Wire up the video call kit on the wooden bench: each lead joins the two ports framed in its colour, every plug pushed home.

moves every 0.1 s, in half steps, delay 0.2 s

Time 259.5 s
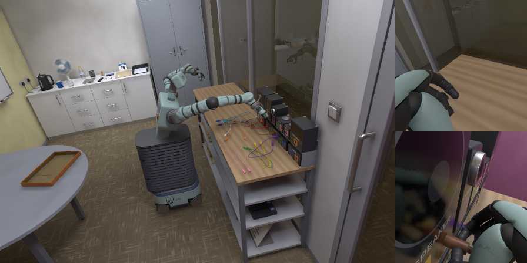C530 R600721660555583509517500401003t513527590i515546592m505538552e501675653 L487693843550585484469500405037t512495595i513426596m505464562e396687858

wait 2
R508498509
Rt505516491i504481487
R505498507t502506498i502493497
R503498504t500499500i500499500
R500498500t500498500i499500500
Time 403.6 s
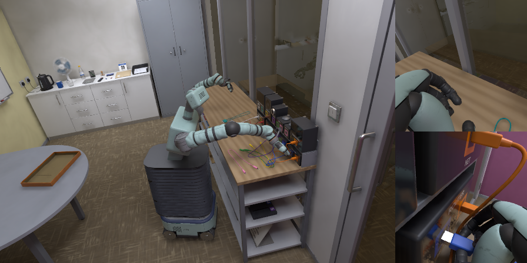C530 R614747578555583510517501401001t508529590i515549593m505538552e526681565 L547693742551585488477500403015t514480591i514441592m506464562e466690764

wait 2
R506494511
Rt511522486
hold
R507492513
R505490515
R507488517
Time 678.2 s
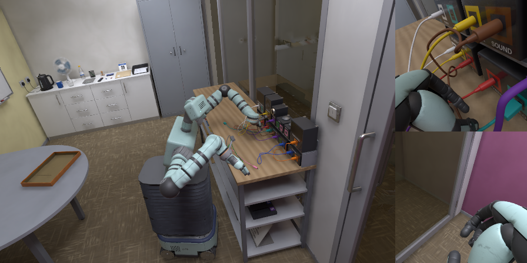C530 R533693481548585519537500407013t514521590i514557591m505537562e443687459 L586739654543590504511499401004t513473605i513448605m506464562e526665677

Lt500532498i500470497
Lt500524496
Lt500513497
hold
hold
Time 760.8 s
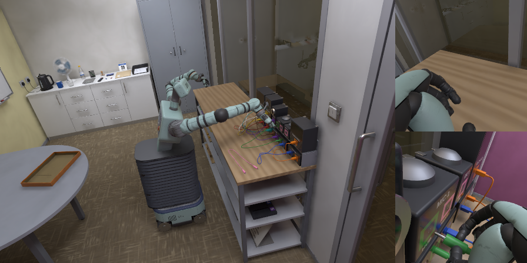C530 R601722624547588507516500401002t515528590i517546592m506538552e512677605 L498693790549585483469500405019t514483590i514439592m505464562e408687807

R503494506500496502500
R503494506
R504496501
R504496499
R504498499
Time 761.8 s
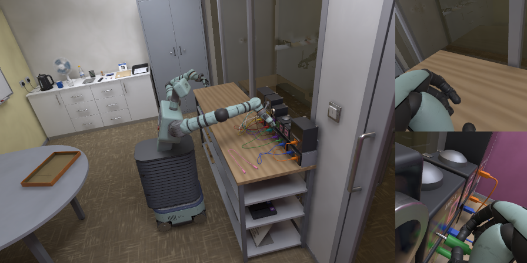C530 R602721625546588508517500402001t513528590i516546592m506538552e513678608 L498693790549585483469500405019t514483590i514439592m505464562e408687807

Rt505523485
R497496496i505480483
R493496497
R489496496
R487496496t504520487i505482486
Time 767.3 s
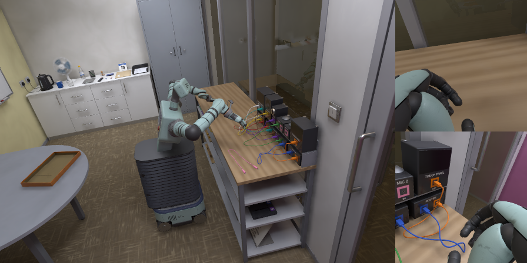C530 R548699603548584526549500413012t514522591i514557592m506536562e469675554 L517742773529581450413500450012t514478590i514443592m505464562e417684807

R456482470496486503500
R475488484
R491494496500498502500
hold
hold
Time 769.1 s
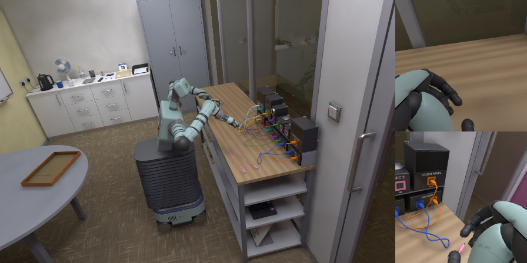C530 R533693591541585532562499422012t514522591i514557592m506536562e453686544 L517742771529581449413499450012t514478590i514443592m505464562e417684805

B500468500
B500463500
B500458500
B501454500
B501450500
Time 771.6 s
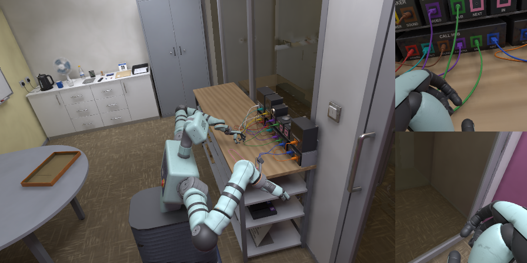C530 R562693433541585532562500422012t514522591i514557592m506536562e482686388 L546742613529582450413500450012t514478590i514443592m505464562e446684648

B501450500
B501455500
B500459500
B500464500
B500469500
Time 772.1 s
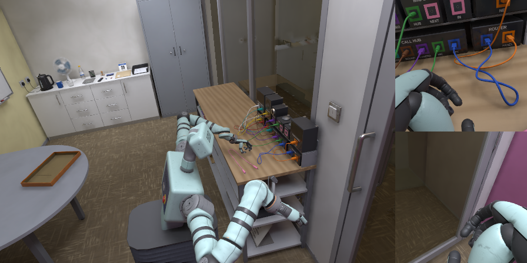C530 R567693404541585532562500422012t514522591i514557592m506536562e488686359 L551742584529582450414500450012t514478590i514443592m505464562e451684619

B500474500
B500479500
B500485500
B500490500
hold
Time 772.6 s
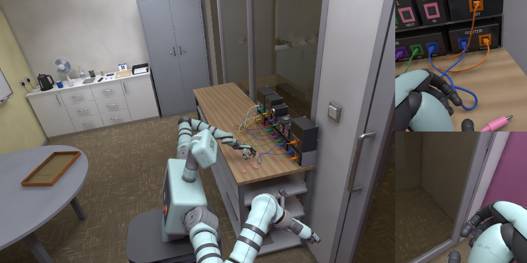C530 R570693388541585532562500422012t514522591i514557592m506536562e491686343 L554742568529582450414500450012t514478590i514443592m505464562e454684603

hold
hold
hold
hold
hold
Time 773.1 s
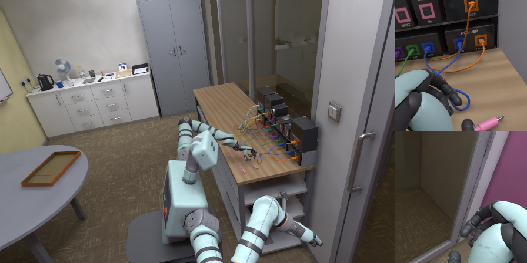C530 R570693386541585532562500422012t514522591i514557592m506536562e491686340 L554742566529581450414500450012t514478590i514443592m505464562e455684601

L504510489
L510524480500498500500
L513534473500496500500
L513538473e555498498
L509532482e539508501
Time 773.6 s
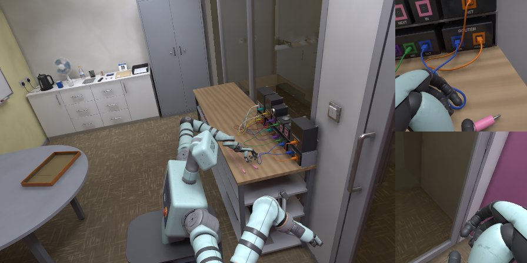C530 R570693386541585532562500422012t514522591i514557592m506536562e491686340 L556745564529582450414500449012t514478590i514443592m505464562e459683601

L502526491e525508501
L498514498
L498506498
hold
L498498500
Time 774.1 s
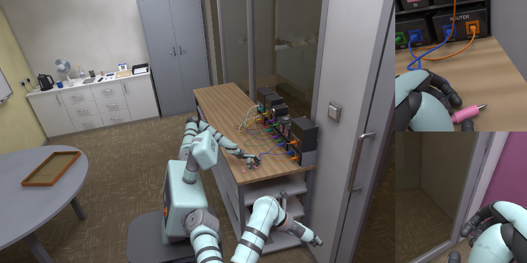C530 R570693386541585532562500422012t514522591i514557592m506536562e491686340 L558753560530581450414499448012t514478590i514443592m505464562e467683601

hold
Lm500500501
hold
Lt500497500i500503500
Lt501495500i501505500
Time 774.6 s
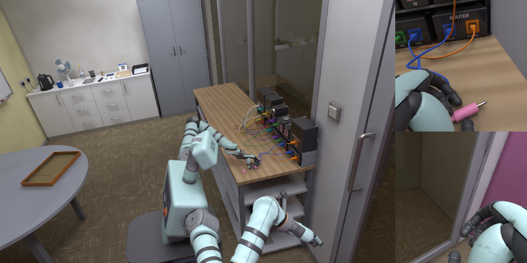C530 R570693386541585532562500422012t514522591i514557592m506536562e491686340 L558754560530582450414500448012t514478590i514443592m505464562e467683601

L498498500500498498500i501505500
Li501505500
L498498498i500505500
Lt500499500i500505500
Lt500498500i501505500
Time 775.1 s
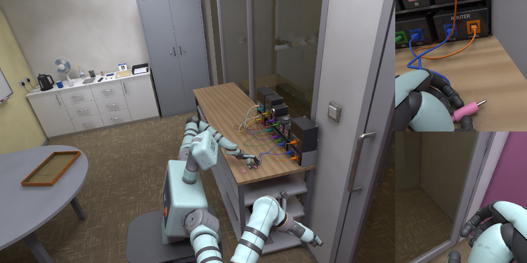C530 R570693386541585532562500422012t514522591i514557592m506536562e491686340 L558754560531581450415500448005t515474591i515448592m505464562e467684601

Lt500498499i501504498
Lt501489494i502511492m500500498
Lt503481488i504518486m500500497
L498496500t502483490i502515489
L498488500t502484492i500514491m500500497
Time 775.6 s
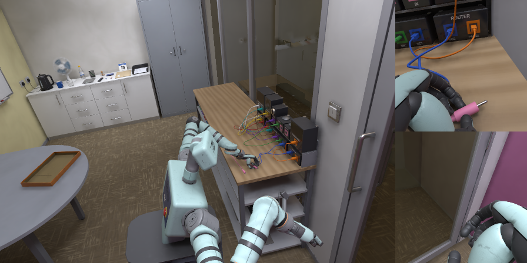C530 R570693386541585532562500422012t514522591i514557592m506536562e491686340 L558754560531581450415500448002t515473590i517453591m505464562e467684601

L496478501t502488495i501511495
L495466507t502490496i501509496m500500497
L492456512i501510495
L490450514t503490495i502510494m500500497
L490452514
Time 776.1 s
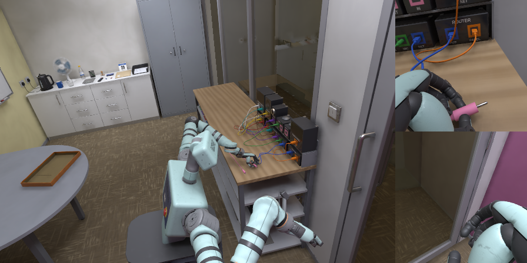C530 R570693386541585532562500422012t514522591i514557592m506536562e491686340 L558750560531581450415500447000t514471590i516453592m505464557e464683601

L493470507
Lm500499498
hold
hold
hold
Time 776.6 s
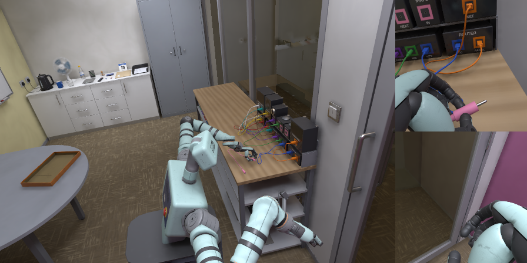C530 R570693386541585532562500422012t514522591i514557592m506536562e491686340 L556741563531581450415500447001t515472590i515453592m505464554e458683601

hold
L496468501502492500500
L498438502502480502500
L499422518503466504500
L504422540505454503500t501489495i502511493
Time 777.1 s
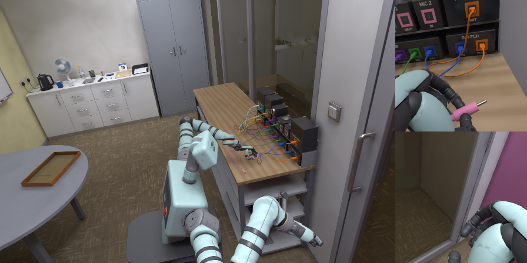C530 R570693386541585532562500422012t514522591i514557592m506536562e491686340 L556737563533582453418500443001t515472590i515453592m505463553e457683601

L508444564505446503500t502487493i503513491
L512466583505442505500t502484491i503515489
L514476593503440506500t503482490i503517488
L514480597503440506500t503480488i504519486
L514482597503440506500t504479486i505520484
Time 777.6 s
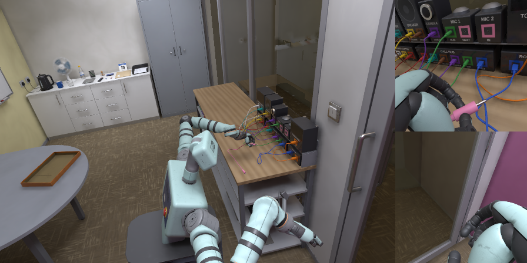C530 R570693386541585532562500422012t514522591i514557592m506536562e491686340 L559722580547585474452500412001t515471590i516453591m505463553e457681600

L521482592503442506500e559480489
L545484579503450506500
L571486564503460504500t503479487
L590494544503472504500
L597496528504482501500
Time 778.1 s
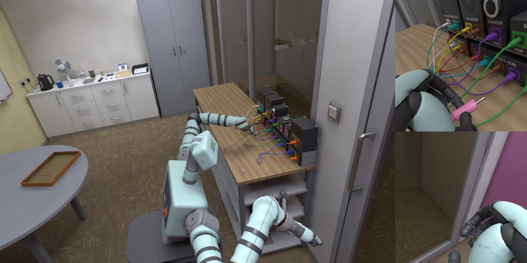C530 R570693386541585532562500422012t514522591i514557592m506536562e491686340 L568718605548588500501499400000t516471589i516453591m505463553e471676598

L595498519504486499500
L587500516502490500500
L574504514502494500500
L561508511
L540508509
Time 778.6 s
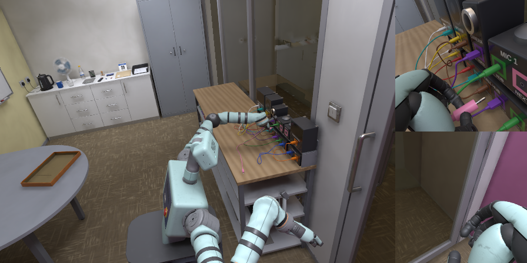C530 R571693386541585532562500422012t514522591i514557592m506536562e491686340 L593718612546589507516499401000t516471589i516453591m505463553e499676587

L523506506502500498500
L511502502t502481488i505519486
Lt501485491i504516489m500499499
Lt500489495i502512493m500499498
Lt500491496i502510494
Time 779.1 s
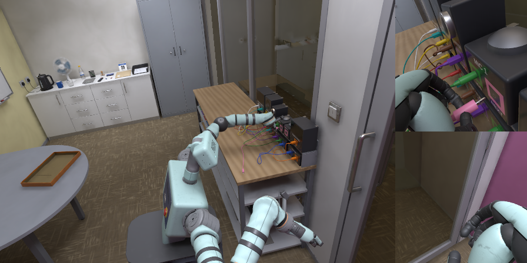C530 R570693386541585532562500422012t514522591i514557592m506536562e491687340 L601721613546588508517500401000t516471589i516453591m505463553e510680580

Lm501500500
Lm500500501
hold
L498498500
L504502501500498500500
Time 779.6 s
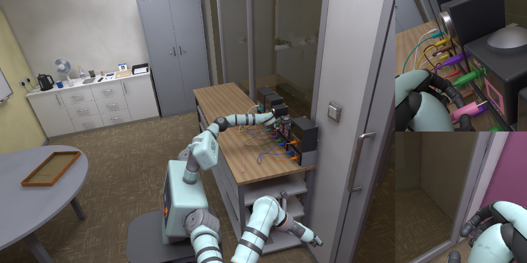C530 R570693386541585532562500422012t514522591i514557592m506536562e491686340 L601721613546588508517500401002t515472590i517453592m506462552e510680580

L509502502
L509500502
L507498503
L506498501
L504498501
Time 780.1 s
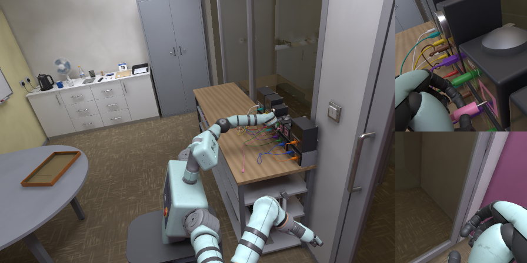C530 R571693386541585532562500422012t514522591i514557592m506536562e491686340 L604722614546588508518500402002t515472590i517453592m505462552e512681578

Lt503488494i501512492
Lt504486492i502514490
Lt505483491i503516489
L500496498500500502500t505481489i503517487
Lt506479488i505519486
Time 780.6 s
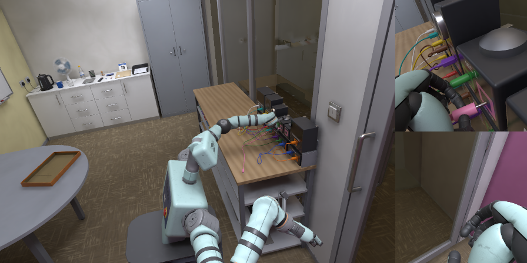C530 R570693386541585532562500422012t514522591i514557592m506536562e491686340 L605722614546588509518500402001t513471590i516454591m505462552e514682577

Lt506478487i505519485
hold
L498498500
L494498499
L489498498
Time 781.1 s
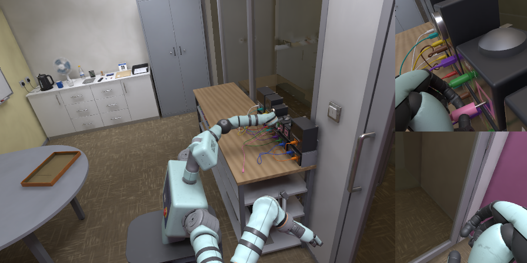C530 R570693386541585532562500422012t514522591i514557592m506536562e491686340 L605722614546589509518500402001t514471590i516454591m505462552e514682577

L487496498t505479487i505519486
L486496499t503483490i503516489
Lt502487493i502512493m500500499
L496496499t502490496i502509495
hold
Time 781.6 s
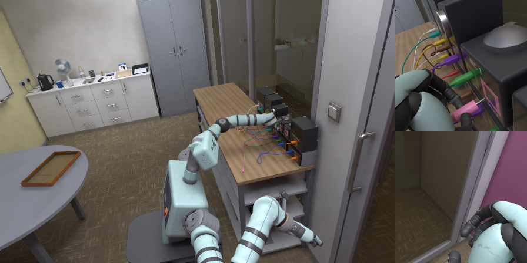C530 R570693386541585532562500422012t514522591i514557592m506536562e491686340 L603722614546589509518500402001t516471590i516454591m505462552e512681579

Lt501490495i501510493m500500501
hold
L498496500
L502496502500500498500
L507496503
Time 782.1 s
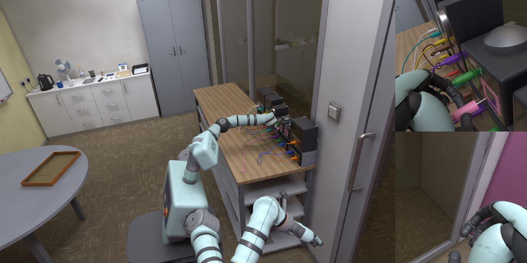C530 R570693386541585532562500422012t514522591i514557592m506536562e491686340 L603722614545589509518500402002t516472590i517453591m505462552e512681579

L507498503
L504498501
hold
Li500511493
Lt503487493i501513491
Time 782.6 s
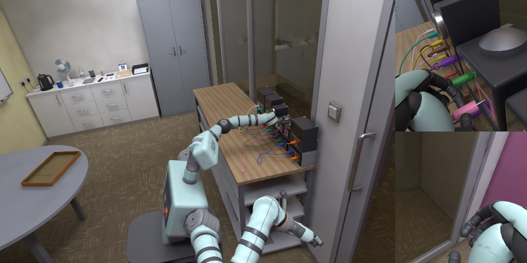C530 R570693386541585532562500422012t514522591i514557592m506536562e491686340 L605722615546588508518500402002t516472590i518453591m505462553e514682577

L498496498t502490495i500511494
Li501510494
Lt502489495i502511494
L498496500t502486493i501513491
L500492498500502498500t502487494i502512493
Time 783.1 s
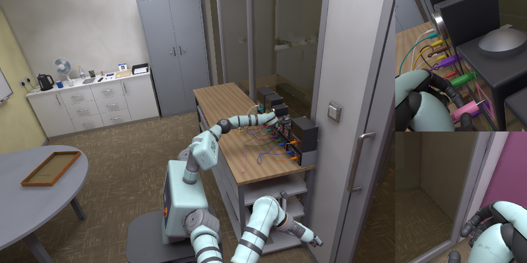C530 R570693386541585532562500422012t514522591i514557592m506536562e491686340 L605721614546588509518500402002t516472590i517453591m505462553e514682577

L502492498501500494500t502489495i502511494
L506494497502500491500t503487493i503513492
L510496498502500489500t503484491i503515489
L513496495501500486500t503482490i504517488
L513498495502500487500t503481488i504518486
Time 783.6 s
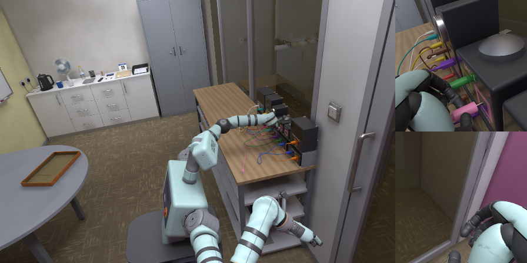C530 R570693386541585532562500422012t514522591i514557592m506536562e491686340 L606720614550586509518500402001t516471590i515453591m505462553e513682577

L516496497t504479487i505520484
L520496496
L520496496t503480487i505521484
L517496495
hold
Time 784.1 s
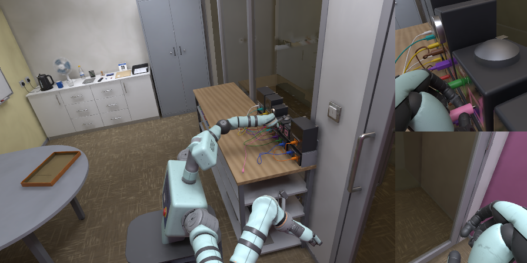C530 R570693387541585532562500422012t514522591i514557592m506536562e491686340 L608721614556582510518500402001t514470589i515452592m505462552e514683577

hold
L507496495t505481488
L504496497t502490495i502512493
L498496498t500501500i500501500
L498496498i499499500
L497496496t500502500
